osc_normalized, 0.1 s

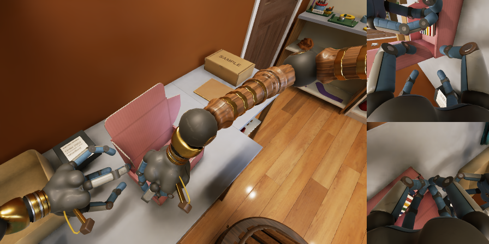R 570 179 98, 22 45 -86, 91 23 35, 4, tips 0 -9 175, 15 0 179, 0 15 179, -15 -1 179. L 687 217 126, 5 -84 -53, -73 33 -60, 87, tips 0 54 179, 53 0 179, 0 -53 179, -54 0 179. Base. Camera 379 229 623, 44 -46 -77, -73 -68 -1

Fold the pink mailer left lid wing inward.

[0.000, 0.000, 0.000, 0.000, 0.000, 0.000, 0.69, 0.000, -0.007, 0.001, 0.000, 0.000, 0.000, 0.000, 0.000, 0.000, 0.010, 0.015, -0.009, 0.001, -0.009, 0.013, 0.000, 0.000, 0.000, 0.10, 0.000, 0.000, 0.000, 0.000, 0.000, 0.000, 0.000, 0.000, 0.000, 0.000, 0.000, 0.000, 0.000, 0.000, 0.000]
